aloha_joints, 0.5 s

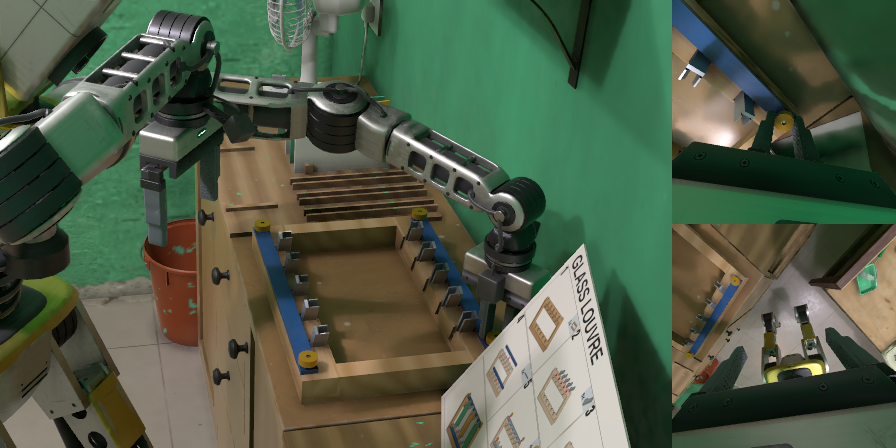R joints 125 21 -83 111 128 -95 94, 279 -25 326, 0 0 -100, 0 -100 0, 110. L joints 89 23 -103 40 -81 81 86, 611 262 71, 0 0 -100, 94 -34 0, 25. Torso joints 377. Base. Camera 829 -972 941, -31 81 -50, 92 38 5
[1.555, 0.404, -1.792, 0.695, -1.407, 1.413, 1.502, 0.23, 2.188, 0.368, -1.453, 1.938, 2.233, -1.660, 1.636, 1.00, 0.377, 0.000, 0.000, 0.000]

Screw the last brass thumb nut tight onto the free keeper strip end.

[1.559, 0.402, -1.807, 0.694, -1.393, 1.412, 2.266, 0.36, 2.188, 0.368, -1.453, 1.938, 2.233, -1.660, 1.636, 1.00, 0.377, 0.000, 0.000, 0.000]
